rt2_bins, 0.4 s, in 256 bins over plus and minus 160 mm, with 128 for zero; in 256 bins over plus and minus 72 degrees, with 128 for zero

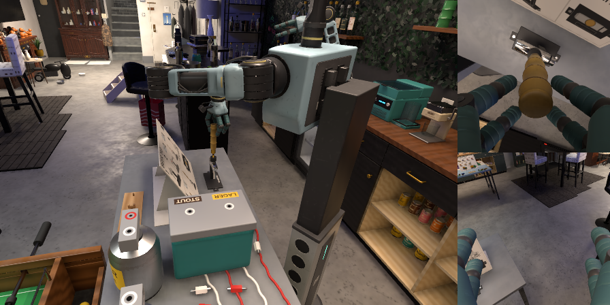R 433 -400 638, 83 44 -35, 45 -89 -7, 112, tips 19 -66 131, 19 66 131, -19 66 131, -19 -66 131. L 385 59 264, 0 0 -100, 99 -11 0, 33, tips 19 25 131, 19 -25 131, -19 -21 130, -19 21 131. Base. Camera -352 790 735, 59 -65 -49, -72 -69 4

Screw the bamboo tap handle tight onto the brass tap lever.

0 128 128 128 128 128 128 0 128 128 128 128 128 128 128 128 128 128 128 128 139 134 129 128 127 215 180 128 128 128 128 128 128 128 127 128 128 129 128 128 128 128
